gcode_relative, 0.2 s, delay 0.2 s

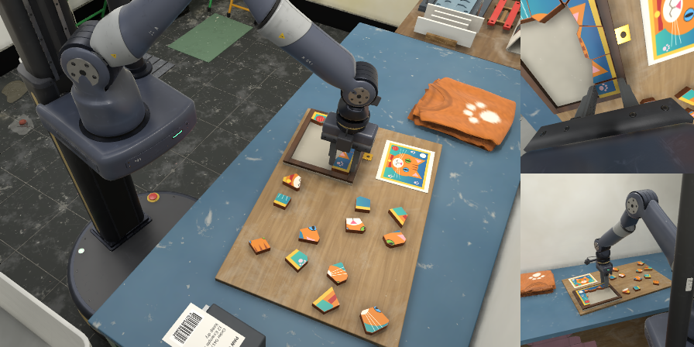R 523 292 44, 0 0 -100, 95 31 0, 40. Base. Camera 844 -360 798, -44 49 -75, 75 67 0

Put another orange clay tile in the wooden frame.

G91 G1 X0.0 Y0.0 Z0.0 A-0.2 B0.2 C0.2 S36.7
